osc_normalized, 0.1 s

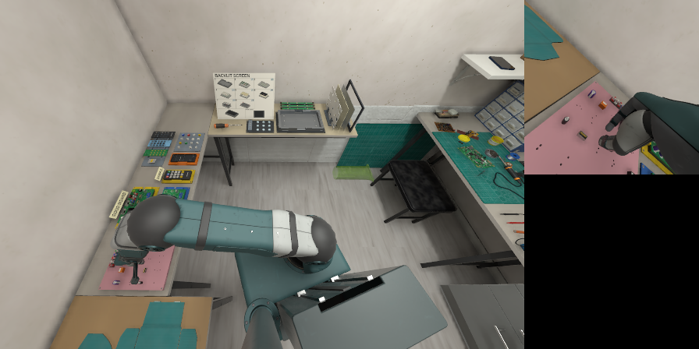R 255 611 873, -1 -1 -100, 34 94 -1, 4, tips 15 33 125, 16 60 125, 6 44 74. Base. Camera 6 151 1684, 51 -18 -84, -32 -95 0

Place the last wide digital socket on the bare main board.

[-0.039, 0.002, -0.028, 0.004, 0.006, 0.001, 0.91, 0.000, 0.000, 0.000, 0.000, 0.000, 0.000, 0.000, 0.000, 0.000, 0.000, 0.000, 0.000]
